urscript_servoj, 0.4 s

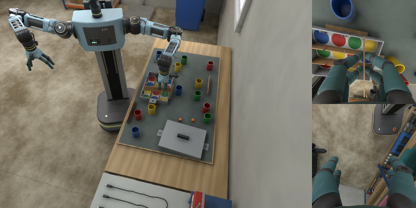R joints 48 112 -28 132 -64 97 120, 296 -370 232, 0 0 -100, 0 100 0, 112, tips 19 -66 131, 19 66 131, -19 66 131, -19 -66 131. L joints 72 72 -67 99 -92 95 16, 466 367 117, 1 -6 -100, 98 -18 2, 0, tips 19 7 131, 19 -7 131, -19 -6 130, -19 8 130. Torso joints 688. Base. Camera 1359 204 1135, -60 8 -80, 13 99 1
servoj([0.8441, 1.9463, -0.4820, 2.2959, -1.1200, 1.6907, 2.0860]) # right
rq_move(0) # right
set_thumb([0.019, -0.066, 0.131]) # right
set_index([0.019, 0.066, 0.131]) # right
set_middle([-0.019, 0.066, 0.131]) # right
set_ring([-0.019, -0.066, 0.131]) # right
servoj([1.2652, 1.2548, -1.1748, 1.7353, -1.5994, 1.6503, 0.2833]) # left
rq_move(255) # left
set_thumb([0.019, 0.007, 0.131]) # left
set_index([0.019, -0.007, 0.131]) # left
set_middle([-0.019, -0.006, 0.130]) # left
set_ring([-0.019, 0.008, 0.130]) # left
set_torso([0.688])
set_base([0.000, 0.000, 0.0000])

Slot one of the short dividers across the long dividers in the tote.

servoj([1.2431, 1.2705, -1.1759, 1.7892, -1.5811, 1.6357, 0.1432]) # left
set_thumb([0.019, -0.006, 0.124]) # left
set_index([0.019, 0.015, 0.120]) # left
set_middle([-0.019, 0.012, 0.120]) # left
set_ring([-0.019, -0.010, 0.121]) # left
set_base([0.000, 0.000, -0.0003])
